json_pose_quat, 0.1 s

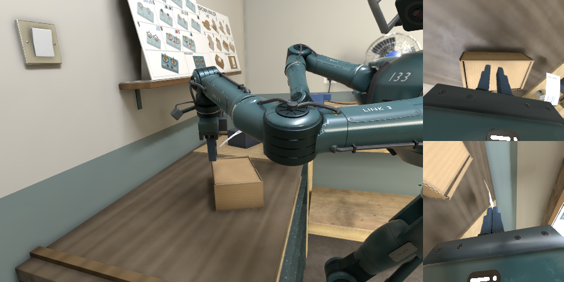R 481 -180 957, 85 -32 -42, 43 -4 90, 0. L 550 31 934, 4 -20 -98, 12 -97 20, 15. Base. Camera 374 729 1165, 24 -94 -26, -97 -23 -7
{"right": {"position": [0.481, -0.180, 0.957], "rotation": [0.459, 0.663, 0.519, 0.281], "gripper": 0.000}, "left": {"position": [0.550, 0.031, 0.934], "rotation": [0.101, 0.993, 0.063, 0.013], "gripper": 0.015}, "base": [0.000, 0.000, 0.000]}

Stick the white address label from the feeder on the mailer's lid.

{"right": {"position": [0.478, -0.125, 0.953], "rotation": [0.441, 0.630, 0.566, 0.298]}, "left": {"position": [0.549, 0.031, 0.934]}}
